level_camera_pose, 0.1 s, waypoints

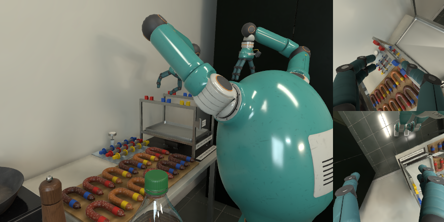R 417 102 1244, 0 100 0, -83 0 -55, 126, tips 0 -75 146, 12 74 147, -12 74 147. L -3 163 1189, -53 79 32, 84 54 7, 56, tips 0 38 145, 12 -36 146, -12 -36 147. Base. Camera 504, 0 23 97, 100 -1 0
R604526561500600500417500445126t500500500i500500500m500500500 L499541547447579532584554507056t500500500i500500500m500500500 B500500500

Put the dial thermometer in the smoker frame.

R604525561 L487540545446579531584549522057i500500501
